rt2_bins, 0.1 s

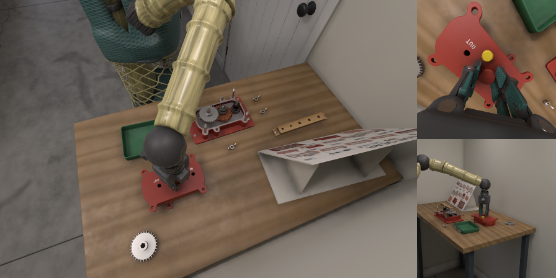R 287 -952 65, -1 1 -100, 60 80 0, 32. Base. Camera 370 -1128 672, 1 47 -88, 100 4 4

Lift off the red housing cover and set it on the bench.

0 128 130 128 127 128 128 141 128 128 128
